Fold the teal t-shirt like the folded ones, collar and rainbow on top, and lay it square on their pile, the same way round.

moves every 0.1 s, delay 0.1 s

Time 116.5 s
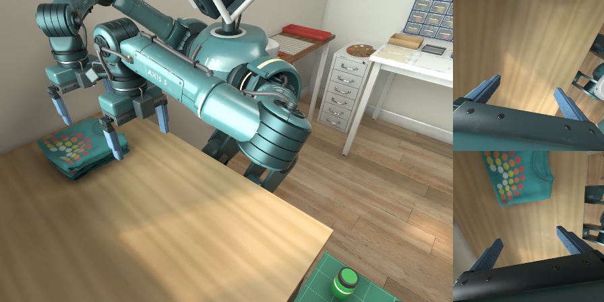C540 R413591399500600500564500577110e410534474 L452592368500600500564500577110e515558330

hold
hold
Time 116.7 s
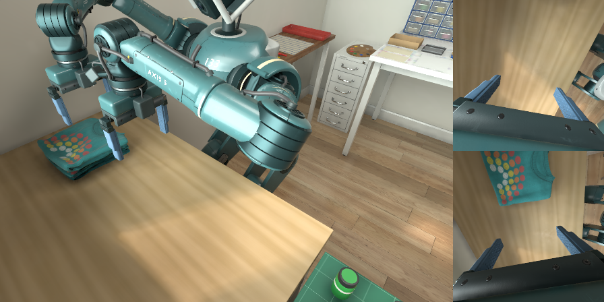C540 R413591399500600500564500577110e410534474 L452593368500600500564500577110e514558330

done
